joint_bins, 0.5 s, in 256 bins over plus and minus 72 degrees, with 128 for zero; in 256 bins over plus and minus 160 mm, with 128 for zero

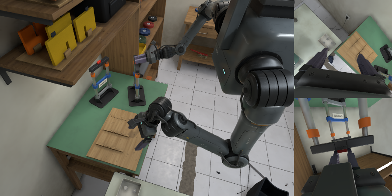R joints -12 75 -47 108 42 -5 -120, 458 -402 341, 95 17 -24, -18 98 1, 29. L joints -11 3 -5 133 -26 -98 -126, 409 201 372, 42 5 -90, 36 -92 12, 94. Torso joints 697. Base. Camera 371 644 1088, 0 -69 -73, -100 -5 5

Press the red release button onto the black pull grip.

127 131 128 131 125 124 129 0 128 128 128 128 128 128 128 255 128 128 128 128
